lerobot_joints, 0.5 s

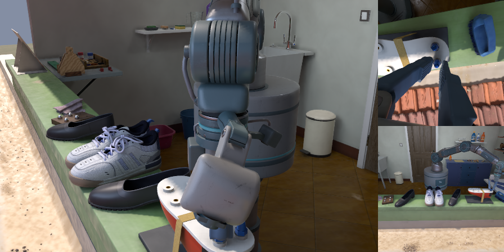R joints -29 61 54 0 65 77, 675 349 158, -1 -1 -100, 75 67 -1, 19. Torso joints 327. Base. Camera 1060 598 470, -74 -59 -33, -62 79 -1
{"j1.pos": -28.5, "j2.pos": 61.3, "j3.pos": 53.9, "j4.pos": -0.2, "j5.pos": 65.2, "j6.pos": 76.9, "grip.pos": 21, "t1.pos": 326.9, "forward.pos": 0.0, "left.pos": 0.0, "turn_left.pos": 0.0}

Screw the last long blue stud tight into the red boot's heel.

{"j1.pos": -29.1, "j2.pos": 59.8, "j3.pos": 56.7, "j4.pos": -0.1, "j5.pos": 63.9, "j6.pos": 8.7, "grip.pos": 21, "t1.pos": 327.0, "forward.pos": 0.3, "left.pos": 0.1, "turn_left.pos": 0.0}
